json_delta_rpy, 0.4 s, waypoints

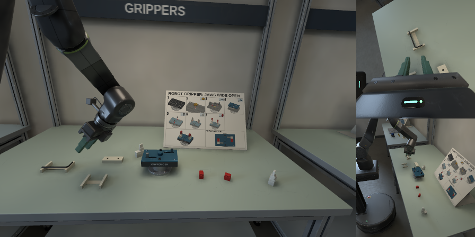R 508 57 105, 0 64 -76, 96 -21 -18, 30. Base. Camera -1 -278 396, 95 0 -32, 1 -100 4

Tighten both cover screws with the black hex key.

{"arm": {"position": {"x": -2.9, "y": 83.2, "z": -47.1}, "rotation": {"roll": 13.5, "pitch": -12.9, "yaw": 13.0}}, "base": {"forward": -0.2, "left": 0.2, "turn_left": 0.0}}
